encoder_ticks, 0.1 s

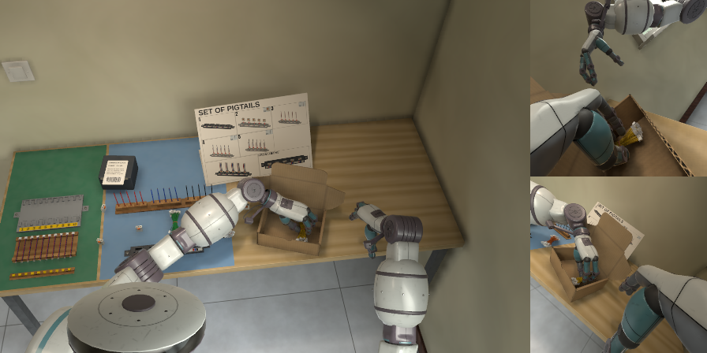R joints 65 43 -11 96 65 -83 -18, 790 -366 968, 7 6 -100, 81 58 9, 119, tips 21 -14 152, 30 128 154, 6 131 154. L joints 78 9 -43 67 84 -61 -62, 835 -172 840, 13 -40 -91, -4 91 -41, 20, tips 21 -26 153, 30 -67 154, 3 -66 155. Torso joints 425. Base. Camera -200 -341 2403, 60 19 -78, 31 -95 1
2783,2532,1928,3140,2784,1105,1844,119,21,-14,152,30,128,154,6,131,154,2930,2146,1562,2816,3006,1359,1345,20,21,-26,153,30,-67,154,3,-66,155,425,0,0,2048

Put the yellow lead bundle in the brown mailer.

2781,2532,1928,3141,2784,1106,1844,119,22,-14,152,30,130,154,6,130,154,2951,2163,1551,2854,3003,1347,1397,27,21,-22,153,30,-74,154,2,-72,155,426,0,0,2048
